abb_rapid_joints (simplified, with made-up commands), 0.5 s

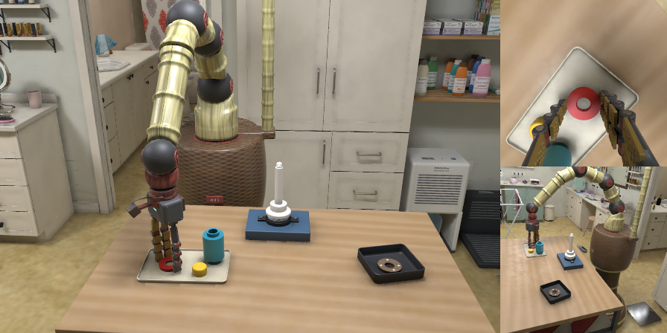R joints 6 34 27 75 0 44 -136, 689 -66 885, -1 0 -100, -77 -64 0, 56. Torso joints 250. Base. Camera 1662 164 1545, -92 -2 -39, -2 100 -1
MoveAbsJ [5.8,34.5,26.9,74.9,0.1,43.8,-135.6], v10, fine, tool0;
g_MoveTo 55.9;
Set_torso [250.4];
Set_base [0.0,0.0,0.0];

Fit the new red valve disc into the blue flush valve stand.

MoveAbsJ [3.5,26.6,25.8,79.5,0.0,48.1,-146.5], v200, fine, tool0;
g_MoveTo 50.0;
